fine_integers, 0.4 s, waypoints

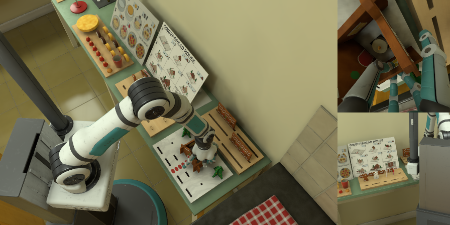R 511 199 68, 7 -9 -99, 61 -78 12, 4, tips 0 -10 146, 89 -29 145, 6 8 146, -6 9 146, -95 -31 143. Base. Camera 463 -302 1370, -9 50 -86, 99 9 -6
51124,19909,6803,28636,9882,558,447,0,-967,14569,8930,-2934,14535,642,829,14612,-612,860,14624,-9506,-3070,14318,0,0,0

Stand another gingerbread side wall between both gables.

51142,19984,7680,28635,9888,565,0,0,-1066,14568,8918,-2941,14542,628,735,14612,-528,867,14637,-9606,-3070,14318,-15,16,0
